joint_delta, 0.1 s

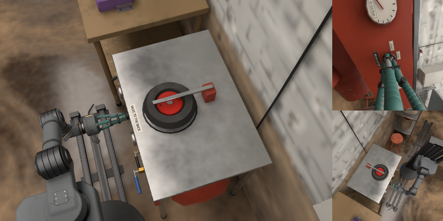R joints 0 -6 113 65 -120 109 23, 505 -270 686, -1 -100 0, 51 -1 86, 19. Torso joints 687. Base. Camera -219 -319 2130, 43 -11 -90, -30 -95 -3

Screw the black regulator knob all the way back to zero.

R500500500500500500500523 B500500500
